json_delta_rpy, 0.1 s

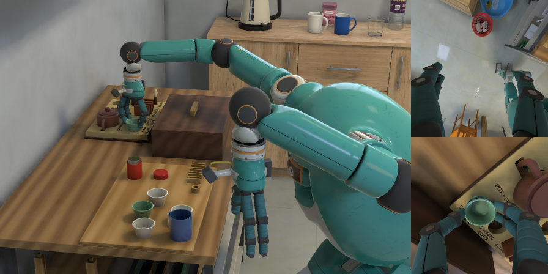R 521 -572 57, 0 -1 -100, 57 -82 1, 45, tips 0 -31 145, 12 31 146, -12 32 146. L 424 454 243, 0 0 -100, 0 -100 0, 126, tips 0 75 145, 12 -74 147, -12 -74 147. Base. Camera 720 1471 876, -19 -90 -39, -98 21 0

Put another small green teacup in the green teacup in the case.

{"right": {"grip": 0.24, "thumb": {"thumb_x": 0.0, "thumb_y": -5.4, "thumb_z": 1.4}, "index": {"index_x": 0.0, "index_y": 3.9, "index_z": 0.5}, "middle": {"middle_x": 0.0, "middle_y": 4.6, "middle_z": 0.6}}}
